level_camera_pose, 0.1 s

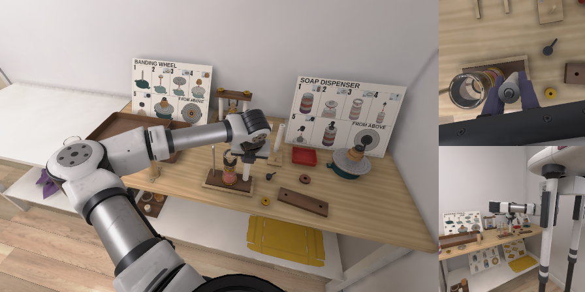R 98 515 469, 6 93 36, 99 0 -16, 21. Base. Head 13 44. Camera 661, 0 69 72, 100 0 0
R524629367506593536599500484021 B500500500 E500500

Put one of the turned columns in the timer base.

R525633367507593536599499484000
